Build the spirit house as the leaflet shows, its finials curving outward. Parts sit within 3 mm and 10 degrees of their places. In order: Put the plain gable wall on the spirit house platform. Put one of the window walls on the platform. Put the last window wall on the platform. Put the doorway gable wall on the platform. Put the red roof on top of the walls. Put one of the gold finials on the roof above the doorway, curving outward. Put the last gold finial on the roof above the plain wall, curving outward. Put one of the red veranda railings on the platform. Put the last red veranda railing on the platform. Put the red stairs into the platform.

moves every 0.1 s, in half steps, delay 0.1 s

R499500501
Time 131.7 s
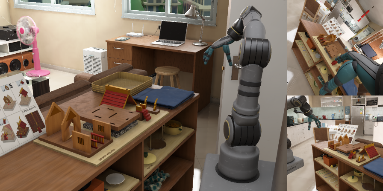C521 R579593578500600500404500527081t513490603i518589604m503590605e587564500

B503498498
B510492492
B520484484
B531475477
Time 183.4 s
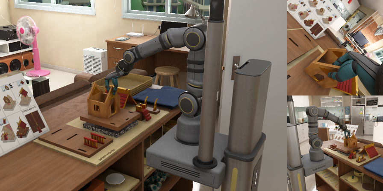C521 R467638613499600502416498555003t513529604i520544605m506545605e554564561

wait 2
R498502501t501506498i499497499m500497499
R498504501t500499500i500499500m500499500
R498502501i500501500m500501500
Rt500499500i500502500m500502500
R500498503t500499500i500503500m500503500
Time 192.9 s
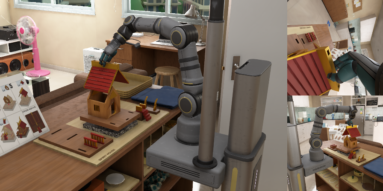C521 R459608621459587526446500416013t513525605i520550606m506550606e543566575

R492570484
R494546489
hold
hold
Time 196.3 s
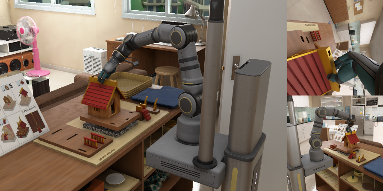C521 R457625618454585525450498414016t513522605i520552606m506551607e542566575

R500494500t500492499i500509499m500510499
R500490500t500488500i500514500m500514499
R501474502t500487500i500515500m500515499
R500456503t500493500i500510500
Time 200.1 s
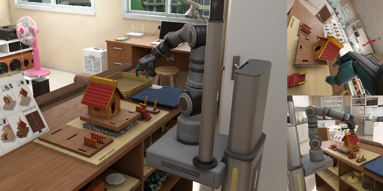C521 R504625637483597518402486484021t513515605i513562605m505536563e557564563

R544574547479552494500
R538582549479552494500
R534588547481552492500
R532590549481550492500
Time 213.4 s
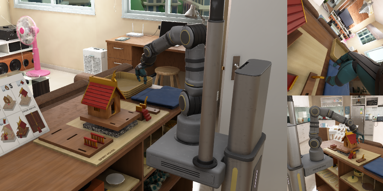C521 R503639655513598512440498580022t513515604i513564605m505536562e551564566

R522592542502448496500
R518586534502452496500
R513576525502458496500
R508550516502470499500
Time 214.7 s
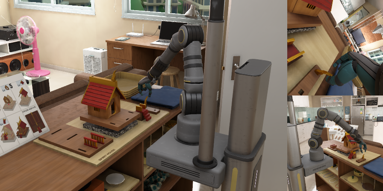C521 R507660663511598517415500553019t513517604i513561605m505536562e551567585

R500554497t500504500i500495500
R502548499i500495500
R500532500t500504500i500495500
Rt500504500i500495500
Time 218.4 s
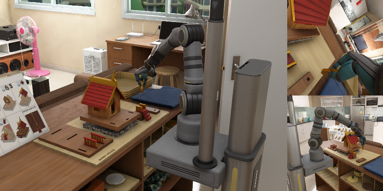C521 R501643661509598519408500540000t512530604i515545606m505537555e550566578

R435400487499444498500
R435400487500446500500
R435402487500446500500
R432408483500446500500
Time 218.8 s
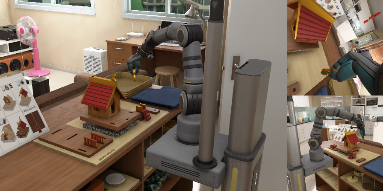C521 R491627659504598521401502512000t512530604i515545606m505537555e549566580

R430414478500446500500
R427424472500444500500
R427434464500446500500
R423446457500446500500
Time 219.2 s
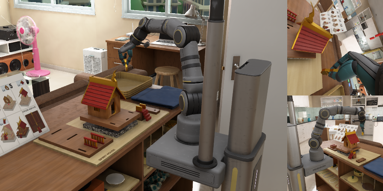C521 R480613656498598522402502483000t512530604i515545606m505537555e546568586

R420458450500446500500
R418470441502446499500
R415480435500446497500
R413488429500446497500
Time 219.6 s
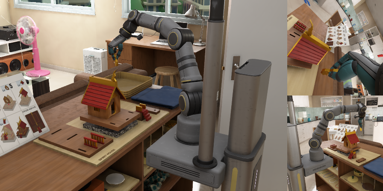C521 R468606648492598521411502455000t512530604i515545606m505537555e541572593

R411494426499446498500
R411500423500446500500
R415508425500446500500
R431522435500454500500
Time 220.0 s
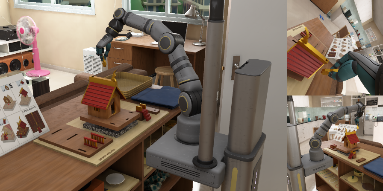C521 R454604637488598518428504431000t512530604i515545606m505537555e531579598

R451536450500464500500
R472534469500478500500
hold
hold
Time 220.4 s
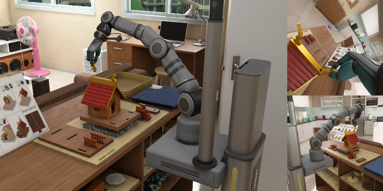C521 R444609628485598515444504417000t512530604i515545606m505537555e523584599

hold
hold
hold
R498504501493510504500
R498508501486518509500
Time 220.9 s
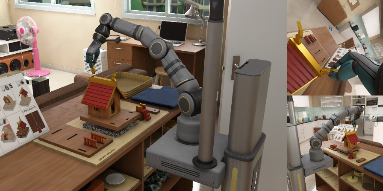C521 R444610627484598515446504416000t512530604i515545606m505537555e523584599

R497512503483526511500
R498510504483526511500
R500508503488520507500
hold
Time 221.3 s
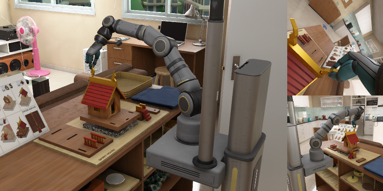C521 R443611627481598510437496422000t512530604i515545606m505537555e527581599

hold
hold
hold
hold
R498500501501500502500
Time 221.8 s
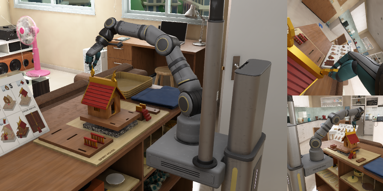C521 R443612627480598507433492426000t512530604i515545606m505537555e529580598

R497502500
R497506500
R500508500
R500512500
R501514502
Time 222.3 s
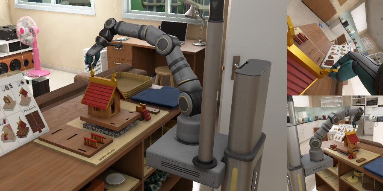C521 R443613627479598508434492426000t512530604i515545606m505537555e529580598

R500514500
R500514500
R500510500
hold
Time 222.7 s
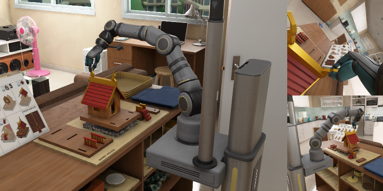C521 R443615627479598508434492426000t512530604i515545606m505537555e530580598

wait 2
R501502502t501505499i500494498
Rt501500500i500499500
Rt500499500i500501500
R498500501t500498500i500501500
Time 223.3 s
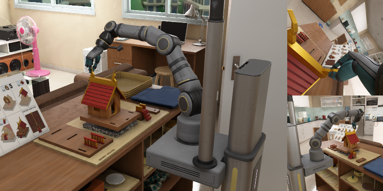C521 R443616627479597508434492426000t512529604i515546606m505537555e530580598

Rt500498500i500502500
R500496500t500497500i500503500
R500496500t500492500i499511499m500500503
R500490500t501487500i499515499m500500505
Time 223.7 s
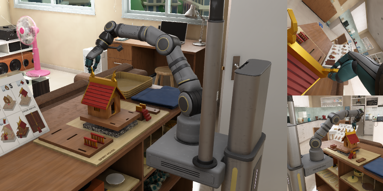C521 R443616627479598508434492426004t512526604i515548606m505537555e530580598

R500470500i499514499m500500505
R501450502t501494500i499509500m500500504
R501436502
R501436502i499501500m500500502
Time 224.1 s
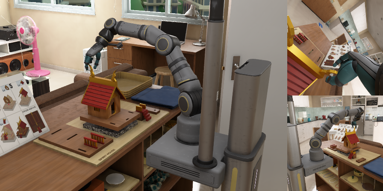C521 R443611627479597508434492426022t513515604i514563605m505536561e529580598

R501454502
R500472500
hold
hold
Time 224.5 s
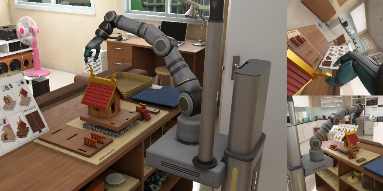C521 R443604627479598508434492426022t513515604i513564605m505536562e527581598

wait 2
Rt500499500i500501500
Rt500494501i501508501m499501510
Rt500485501i504517501m499512529
Rt500478500i505519500m499531540
Rt500480498i506517498m500549533
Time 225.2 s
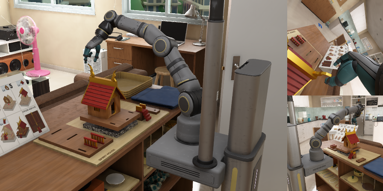C521 R443604627479598508434492426032t513509605i514571606m504537573e527582599

Ri504511498m501539516
Rm501525502
Rm501512499
hold
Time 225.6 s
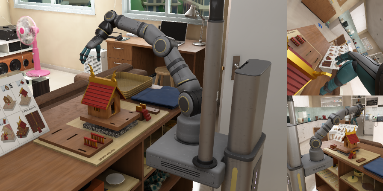C521 R443604627479598508434492426081t513490603i520589604m505583606e527582599

R502500496t500502501i500497501m500496500
R504500471501500502500t500508501i500492501m500488500
R510500437503498503500t500511501i500488501
R517498398504496505500t500512501m500488500
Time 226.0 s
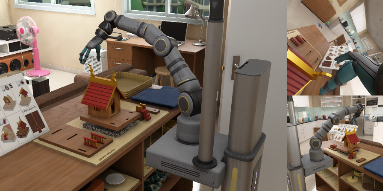C521 R443604627479597508434492426080t513491604i520585606m505583605e527581598

R523500370507494505500m500488500
R524502356507494505500t500506499i501495499m500488500
R526506349508494504500t500503498i500492499m500495500
R526510349508494504500t500507499i500490500m500496500
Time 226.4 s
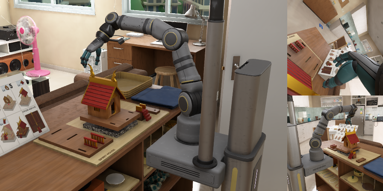C521 R446604609476597510436492424055t513504605i520575606m505568605e537570585

R527518351508494504500t500499500i500501500
R528538358508492506500t500505500i500500499m500496499
R528562371508492506500t500502500i500497500m500499500
R526592393508492506500t500504500i500496500
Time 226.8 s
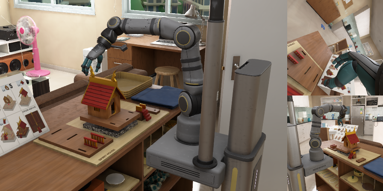C521 R449606586473595514438494422047t513507605i520570606m505564605e546564568

R525616420509492505500t500505500i500496500
R522636448508494504500t500504500i500499500m500499500
R519646466508494504500t500508499i500497499m500497499
R518650478508494504500t500501500i500499500m501500500
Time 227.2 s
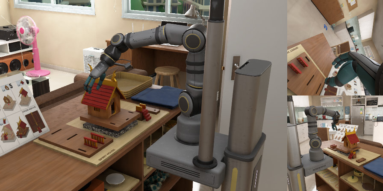C521 R453622571469593518442496419040t513512605i520565605m505564605e552564557

R518652480507494505500m500501500
R516650484507494505500t500498500
R514644486507494505500
R509622492508494504500m500501500
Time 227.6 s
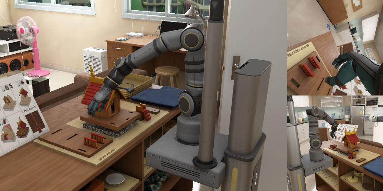C521 R455645567466592520445497417037t513514605i520564605m505564605e549564561

R507598496
R504562499
Re484508528
hold
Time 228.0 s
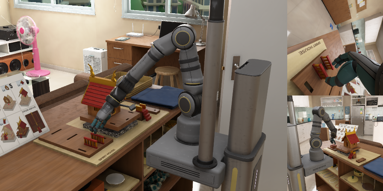C521 R457662566464591522447499415038t513514604i520564605m505565605e542565570

hold
hold
hold
hold
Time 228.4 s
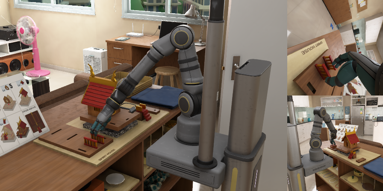C521 R457664566464591522447500415038t513514604i520564605m505565605e541566572

R498516501t500503500i500497500m500497500
R498534501t500505500i500495500m500495500
R497548500
R497548500502502499500t500504500i500495500m500495500
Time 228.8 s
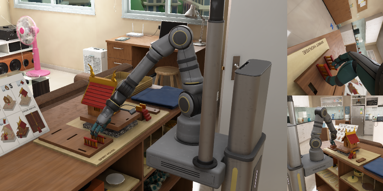C521 R456666566464591522447500415032t513517604i520561605m505561605e540566574

R498536501t500504500i500495500m500495500
Ri500495500m500495500
R501508502500500500500t500504500i500495500m500495500
Rt500504500i500495500m500495500
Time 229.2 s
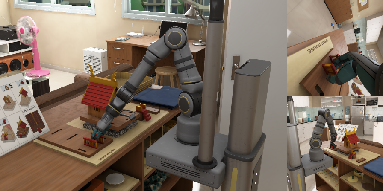C521 R456672566465591523446500416022t513521604i520555605m505556605e536569580

Rt500504500i500495500m500495500
Rt500504500i500495500m500495500
Rt500504500i500495500m500495500
Rt500504500i500495500m500495500
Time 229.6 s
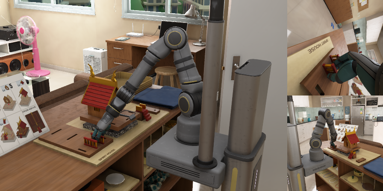C521 R456672566464591523446500416012t513525604i520550605m505550605e536569580

Rt500504500i500495500m500495500
Rt500504500i500494500m500495500
Rt500505500m500495500
Rt500502500m500498500
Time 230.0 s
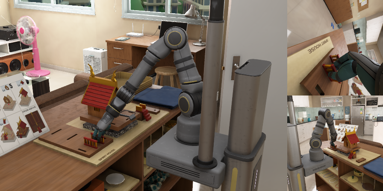C521 R456672566464591523446500416003t513529605i520544606m505544606e536569580

Rt500504498i499497498m500499498
Rt500509497i498496498m500497497
Rt501512496i498495498m499496497
Rt501510497
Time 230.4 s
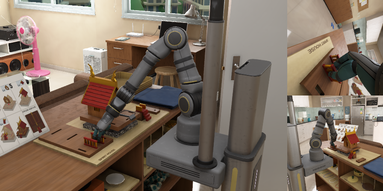C521 R456672566464591523446500416001t513530604i520543605m506544605e536569580

Ri499494498m499495498
Ri499493497
hold
hold
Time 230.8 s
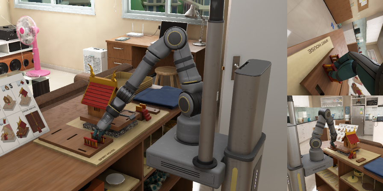C521 R456672566464591523446500416000t513531604i520543605m505543605e536569580

Ri498495498
hold
hold
Rt500509497i499495498
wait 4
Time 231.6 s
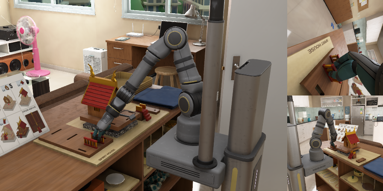C521 R456672566464591523446500416000t513531604i520543605m505543605e536569580

R498470501
R500438503
R505398506
R519378513500500500500
R552392532498500501500
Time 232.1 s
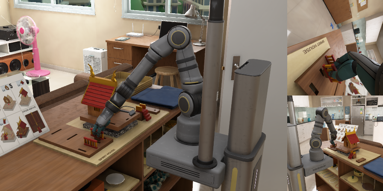C521 R456665566464590523446500416000t513531604i520543605m505543605e540566574

R586420554496500501500
R611454575
R616476591494500502500
R609490607494500502500
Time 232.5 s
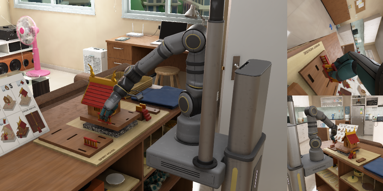C521 R466650573463590522446499416000t513531604i520543605m505543605e553564555

R598500622493500504500
R588506632
R580510639494500502500
R573512639495500504500
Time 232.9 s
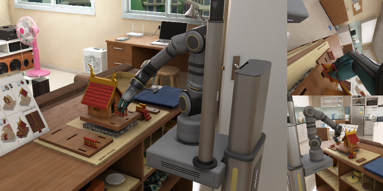C521 R482649589462590519447495416000t513531604i520543605m505543605e554564555

R565518636
R544526617497500503500
R521532592
R503528557
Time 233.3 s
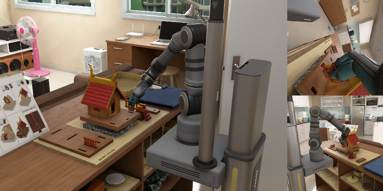C521 R492651610460590517447492416000t513531604i520543605m505543605e551564569

hold
hold
hold
hold
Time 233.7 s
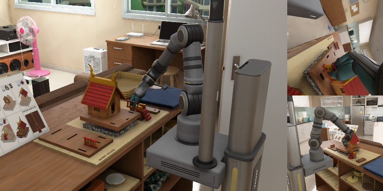C521 R493655617460590516447491416000t513531604i520543605m505543605e549566577

R494504505500500497500
R489508509503500495500
R485512510505500493500
R483512511505500493500
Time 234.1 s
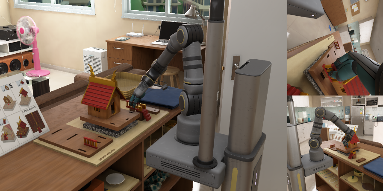C521 R492656618461591517447493416000t513531604i520543605m505543605e549566578

R488510507503500495500
hold
hold
R498500501
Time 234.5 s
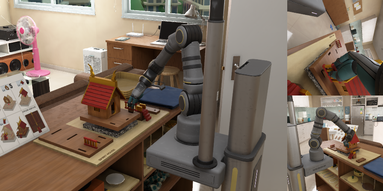C521 R490657619464591518447496416000t513531604i520543605m505543605e548566579

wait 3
R500502500500498500500
R500504500
R500508500
R498510501
R498514501
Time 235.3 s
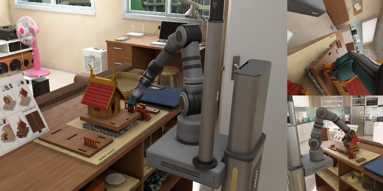C521 R490658619464591518447496415000t513531604i520543605m505543605e548566580

R498514501
R500516500
R500512500
R500508500
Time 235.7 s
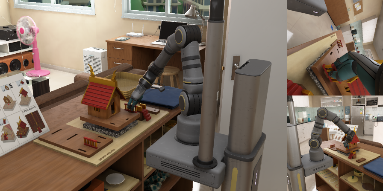C521 R490660619464591518447496415000t513531604i520543605m505543605e547567581

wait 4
R498502501t501504499i499498499m500498499
Rt501500500i500500501m500499500
Rt500499500i500501500m500501500
Rt500498500i500502500m500502500
R501500502t500498500i500503500m500503500
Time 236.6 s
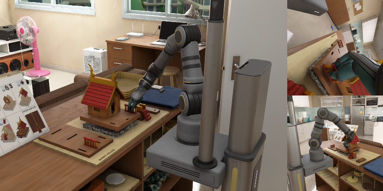C521 R490661619464591518447496415002t513530604i520544606m505544605e547567582

R501498502t500498500i500503500m500503500
R501494502t500492500i500511500m500510500
R502490499t500487500i500516500m500515500
R507470496t500486500i500515500m500516500
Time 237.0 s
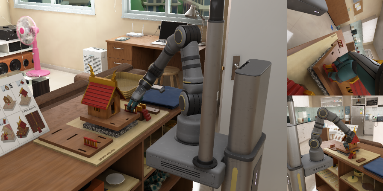C521 R490661619464591518447496415009t513527604i520548606m505548605e547567582

R510450487t500491500i500511500
R499440462t500496500
R481442433
R457462406
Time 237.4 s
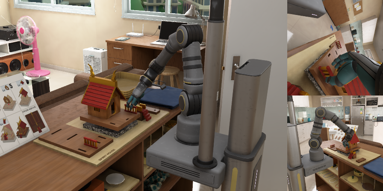C521 R491655617464591518447496415037t513514604i520564606m505564605e549565576

R438480390502500499500
R427496384
R422500380503500500500
R422504377
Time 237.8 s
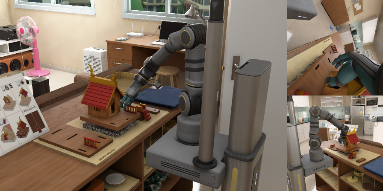C521 R483650601464591519447497415038t513514604i520565606m505564605e551564564

R422504377e502502462
R422504377
R422504380502500499500
R422510383
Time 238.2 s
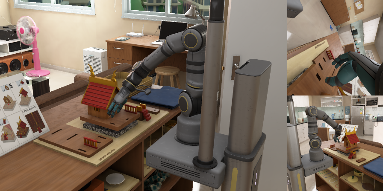C521 R471651582464591520447498415038t513514604i520565606m505564605e552564558

R421520389503500500500
R425540406
R429556424
R443564446
